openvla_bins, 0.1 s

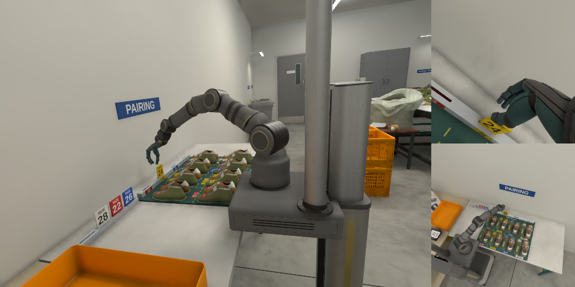R -317 97 1133, 6 97 25, -92 -4 38, 19, tips 13 24 105, 18 55 106, 4 55 105. Base. Camera 464, -9 -97 -24

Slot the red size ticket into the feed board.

123 131 111 128 126 127 60 128 128 128 128 128 128 128 128 128 128 128 128
